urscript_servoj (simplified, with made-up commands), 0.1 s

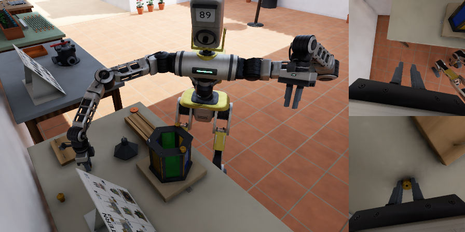R joints 87 54 -121 55 -71 63 64, 495 -485 14, 0 0 -100, -92 -39 0, 22. L joints 137 80 -93 121 -75 106 -3, 347 340 388, 39 0 -92, -65 -71 -27, 20. Torso joints 357. Base. Camera 1101 81 873, -77 -18 -62, -22 98 -1
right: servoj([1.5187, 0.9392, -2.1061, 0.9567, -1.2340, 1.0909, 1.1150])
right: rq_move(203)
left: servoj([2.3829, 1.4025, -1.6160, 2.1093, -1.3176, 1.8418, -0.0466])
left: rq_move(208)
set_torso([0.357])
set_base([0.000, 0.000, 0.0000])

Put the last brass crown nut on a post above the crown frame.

right: servoj([1.5985, 0.9761, -2.1062, 1.0348, -1.2726, 1.1456, 1.0957])
right: rq_move(255)
set_base([0.000, 0.000, 0.0002])
